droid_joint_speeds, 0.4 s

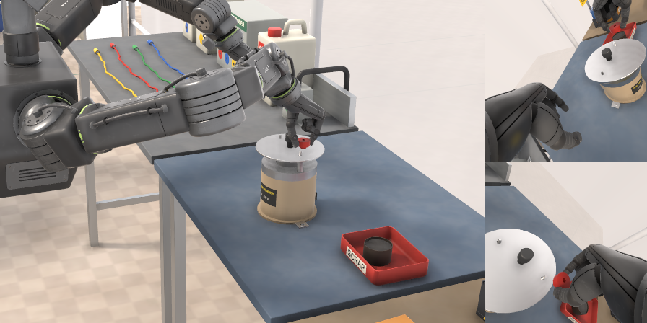R joints 120 44 -113 104 77 -64 64, 576 -171 196, 0 0 -100, 100 0 0, 10, tips 13 23 104, 13 55 105, 5 37 53, -8 34 48, -18 34 43. L joints 126 34 -120 99 98 -46 35, 564 82 215, 0 0 -100, -87 50 0, 25, tips 13 -13 104, 13 -65 105, 6 -36 62, -9 -34 55, -18 -33 50. Torso joints 678. Base. Camera -125 -1529 836, 35 84 -41, 93 -37 2

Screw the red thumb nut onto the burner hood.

[-0.07, -0.05, 0.00, 0.01, -0.09, 0.02, 0.09, 1.00, 0.000, 0.000, 0.000, 0.000, 0.000, 0.000, 0.000, 0.002, -0.002, -0.001, 0.002, -0.003, -0.001, 0.002, -0.002, 0.00, 0.00, 0.00, 0.00, 0.00, 0.00, 0.00, 0.69, 0.000, 0.000, 0.000, 0.000, 0.000, 0.000, 0.000, 0.000, 0.000, 0.000, 0.000, 0.000, 0.000, 0.000, 0.000, 0.000, 0.000, 0.000, 0.000]
